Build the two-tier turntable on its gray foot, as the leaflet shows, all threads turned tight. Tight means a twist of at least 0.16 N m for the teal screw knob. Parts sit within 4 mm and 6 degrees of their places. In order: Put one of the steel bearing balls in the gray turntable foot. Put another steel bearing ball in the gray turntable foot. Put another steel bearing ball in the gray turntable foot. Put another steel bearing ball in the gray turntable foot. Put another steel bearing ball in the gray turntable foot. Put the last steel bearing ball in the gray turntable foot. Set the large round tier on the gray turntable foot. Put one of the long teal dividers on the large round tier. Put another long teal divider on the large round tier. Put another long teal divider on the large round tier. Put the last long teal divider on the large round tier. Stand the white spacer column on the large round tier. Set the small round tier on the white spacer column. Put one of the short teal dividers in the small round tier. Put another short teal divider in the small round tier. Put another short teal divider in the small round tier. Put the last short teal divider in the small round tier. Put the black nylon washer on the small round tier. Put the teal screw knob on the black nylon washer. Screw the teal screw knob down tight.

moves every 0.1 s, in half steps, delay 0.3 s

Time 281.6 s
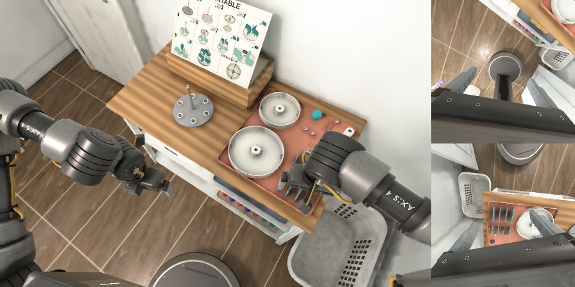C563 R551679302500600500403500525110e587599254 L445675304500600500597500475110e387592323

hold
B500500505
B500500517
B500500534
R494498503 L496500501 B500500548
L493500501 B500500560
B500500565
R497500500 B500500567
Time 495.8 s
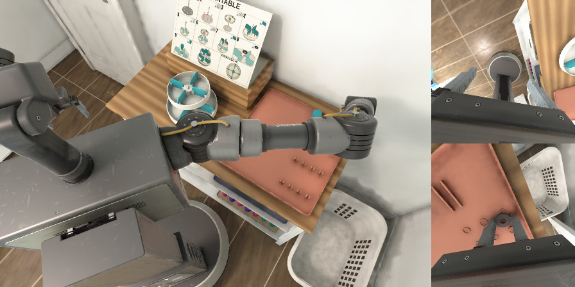C563 R608749368500600500565500424033e576644328 L368675363500600500593500537110e311592344

R444478519500510500500e500498479
R419486527500514500500e499506482 Le501498501
R406492534499516501500e500508494 Le501498499
R401498534499518501500e501514507
R396502535500520500500
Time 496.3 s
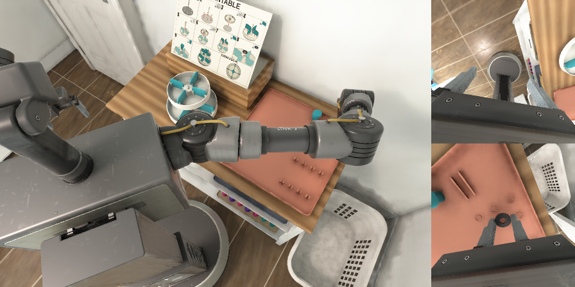C563 R599742371501600500560500420033e576640324 L368675363500600500593500537110e311592344

R395502536501520501500
R396502535500518503500
R398502534499518501500
R398504534500520500500e496512561
R397504532501520501500e493510566
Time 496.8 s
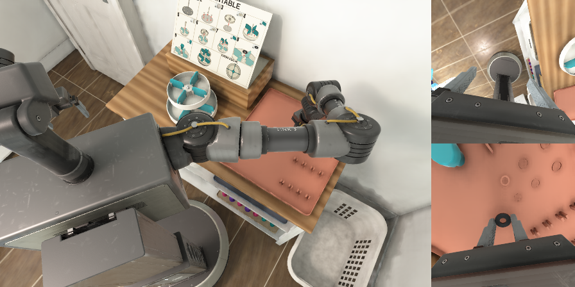C563 R571741380501600500546500411033e576643326 L368675363500600500593500537110e311592344

R398502531500520503500e490506575
R395500531499520501500
R395500531500520500500
R397498529500520500500
R394496529500522503500
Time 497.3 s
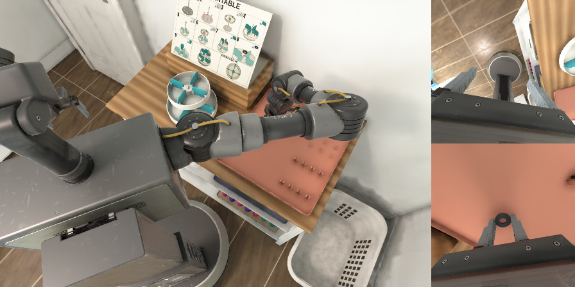C563 R543742389501600500528500404033e575645343 L368675363500600500593500537110e311592344

R395492528500522503500
R397486526500522500500
R398478525500520500500
R403466524499520501500e432482595
R411448521499518501500
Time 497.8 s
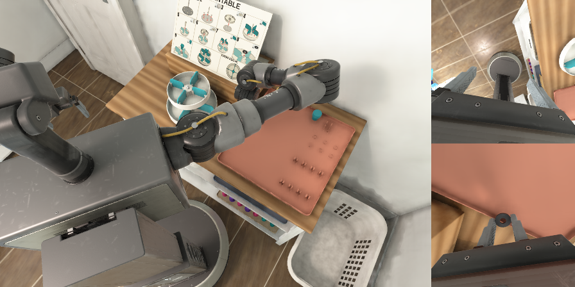C563 R512741397501600500507500400033e562644377 L368675363500600500593500537110e311592344

R427428521500514500500
R445412517500508500500e457444539
R462402515500500500500e468430521
R474398516500494500500e481424506
R475402520500486500500e479418500
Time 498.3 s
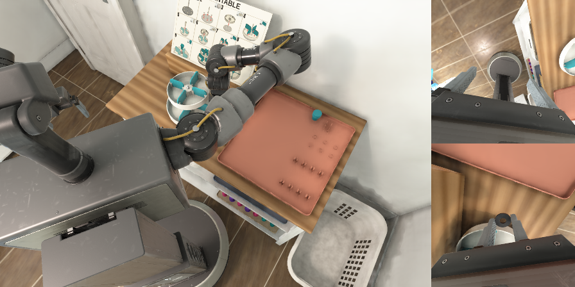C563 R490724403500600500493500400033e546635396 L368675363500600500593500537110e311592344

R469408525497478500500e469418504
R455426533497474500500e457434515
R434448544500470500500e433446531
R419472547500470500500e415446537
R411490548500472500500e406458540
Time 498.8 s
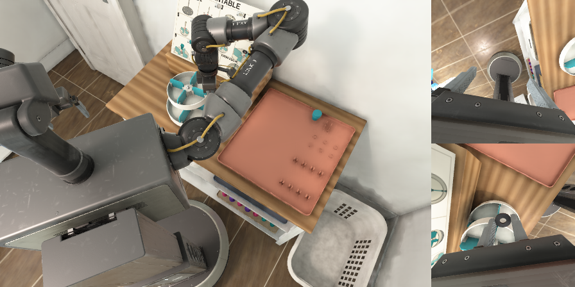C563 R483701408500600500506500400033e541617397 L368675363500600500593500536110e311592344

R423504543501478501500e422484536
R442518531501482501500
R467526517501490501500
R487524506501496501500
R499516501
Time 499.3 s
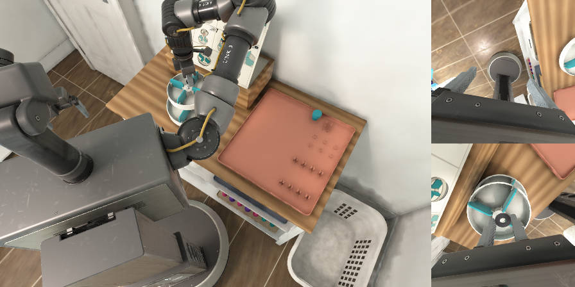C563 R462696420501600499530499405033e519606406 L368675363500600500593500537110e311592344

R500510500
hold
R500502500
hold
hold
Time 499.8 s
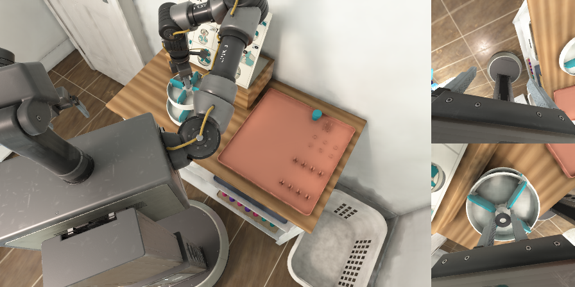C563 R459701422500600500533500406033e514608410 L368675363500600500593500536110e311592344

hold
R500508500
R501518499
R503522500
R501520501
R500518500
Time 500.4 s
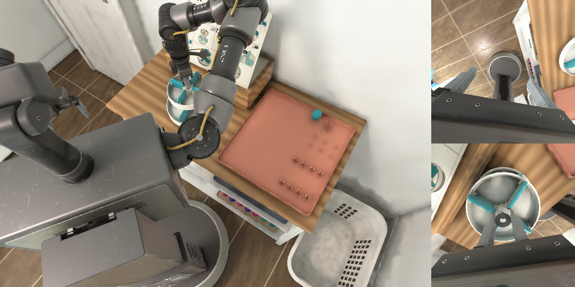C563 R459702422500600500533500406033e514609410 L368675363500600500593500536110e311592344

R499516499
R499512499
R500508500
hold
hold
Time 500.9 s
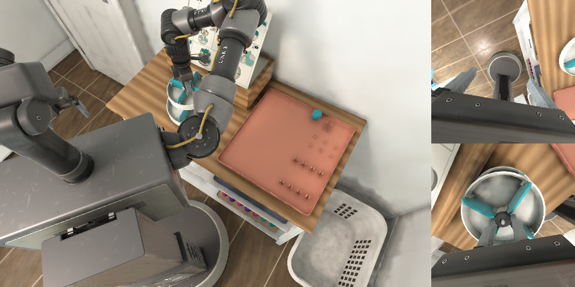C563 R459708422500600500533500406033e513613412 L368675363500600500593500537110e311592344

hold
hold
R500502500500498500519
hold
R500502500500500500500
hold
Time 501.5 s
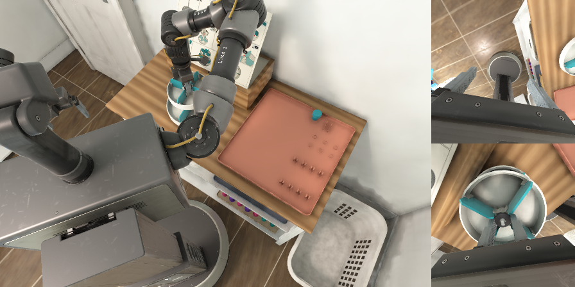C563 R459709422500600500533500406033e513613412 L368675363500600500593500537110e311592344

R500498500
R500498500
R500488500
R500472500
R507462502e509472486
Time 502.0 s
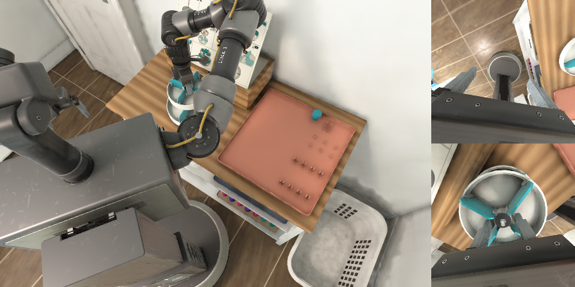C563 R459709422500600500534500406052e513613412 L368675363500600500593500536110e311592344

R518460508
R540470517
R568486527500498500500
R586506532500496500500
R595526533500494500500
